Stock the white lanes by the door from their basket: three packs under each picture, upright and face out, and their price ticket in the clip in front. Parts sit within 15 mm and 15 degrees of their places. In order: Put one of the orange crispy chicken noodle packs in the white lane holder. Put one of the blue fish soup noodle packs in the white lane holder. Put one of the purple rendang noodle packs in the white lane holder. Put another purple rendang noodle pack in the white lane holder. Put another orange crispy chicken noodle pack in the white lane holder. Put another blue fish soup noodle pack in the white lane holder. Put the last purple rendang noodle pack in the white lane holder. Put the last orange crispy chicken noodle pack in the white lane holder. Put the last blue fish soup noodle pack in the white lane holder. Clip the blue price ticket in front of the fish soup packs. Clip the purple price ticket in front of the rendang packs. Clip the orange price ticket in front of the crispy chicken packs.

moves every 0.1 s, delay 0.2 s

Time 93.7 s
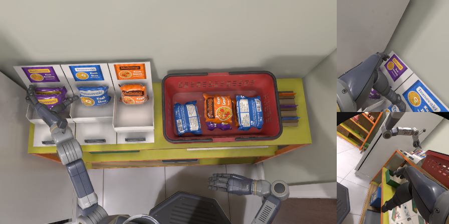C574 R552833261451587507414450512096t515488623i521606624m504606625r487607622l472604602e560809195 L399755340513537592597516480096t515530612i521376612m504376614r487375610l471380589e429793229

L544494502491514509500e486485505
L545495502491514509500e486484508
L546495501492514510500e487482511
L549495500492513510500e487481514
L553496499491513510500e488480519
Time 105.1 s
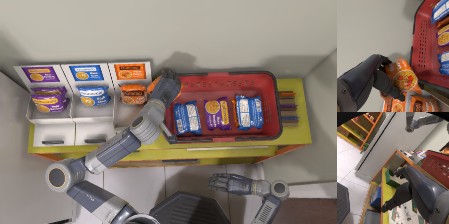C574 R552833261451587507414450512096t515488623i521606624m504606625r487607622l472604602e560808195 L491749342480579559425527439078t516514622i521419625m504424626r487427622l472425610e417742267

L479505496509513510500e485510468
L479505496509513510500e487509468
L479505495510512510500e490510468
L479506495510512510500
L480507495509513510500
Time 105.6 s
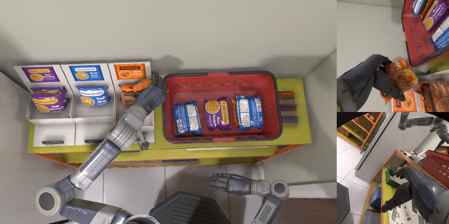C574 R552833261451587507414450512096t515488623i521606624m504606625r487607622l472604602e560809195 L479751341483563576409520463078t516514622i521419625m504424626r487427622l472425610e409749250

L481509495509513511500
L483510496510512511500
L485511497510512511500
L487515497508510509500
L487523497504506505500
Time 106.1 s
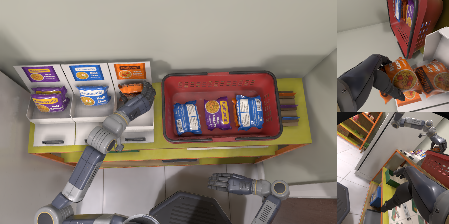C574 R552833261451587507414450512096t515488623i521606624m504606625r487607622l472604602e560808195 L469756340492545589401506488078t516514623i521419625m504424626r487427622l472425610e407757234

L490530498e508524487
L495534500e508521489
L499533500500500501500e509520491
L501531499e510519492
L501525498e509516493
